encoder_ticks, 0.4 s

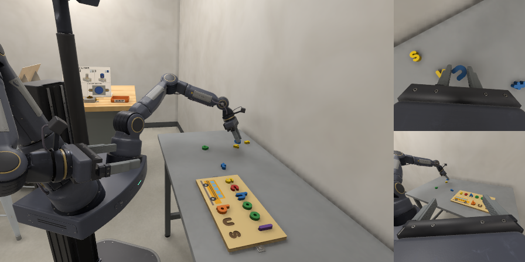R joints 25 -16 -22 131 56 86 50, 295 -224 293, 51 84 -18, 86 -52 4, 110. L joints 69 45 59 78 128 -46 -14, 557 509 79, 49 -5 -87, -10 -100 0, 36. Torso joints 505. Base. Camera 581 -654 558, -21 91 -36, 97 24 5
2331,1865,1795,3533,2681,3021,2616,110,2835,2562,2723,2940,3503,1526,1891,36,505,0,0,2048

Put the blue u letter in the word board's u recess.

2331,1865,1795,3533,2681,3021,2616,110,2801,2572,2771,3018,3505,1503,1805,26,505,0,0,2048
